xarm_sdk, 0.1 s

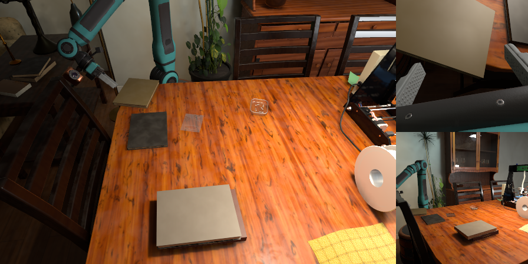R 401 -216 68, 27 70 -66, 85 15 50, 110. Camera 1381 57 680, -71 8 -69, 11 99 0
arm.set_servo_cartesian([400.5, -216.3, 68.1, 142.5, -34.0, 122.9])
arm.set_gripper_position(850)

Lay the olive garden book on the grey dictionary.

arm.set_servo_cartesian([395.7, -217.5, 58.9, 132.1, -31.5, 136.1])
